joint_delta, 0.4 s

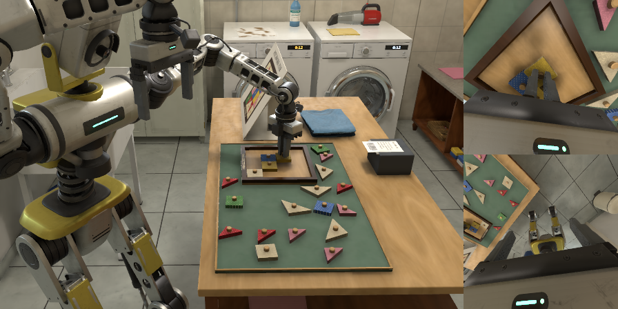R joints 150 14 -108 82 -33 99 -117, 340 -33 438, 0 0 -100, 0 -100 0, 110. L joints 50 102 -73 95 -84 68 -113, 282 569 47, 0 1 -100, 96 -29 0, 12. Torso joints 399. Base. Camera 876 -600 743, -50 72 -48, 83 56 -1

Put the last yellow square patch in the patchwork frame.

R500500500500500500500500 L495495494496498489500488 B500500500
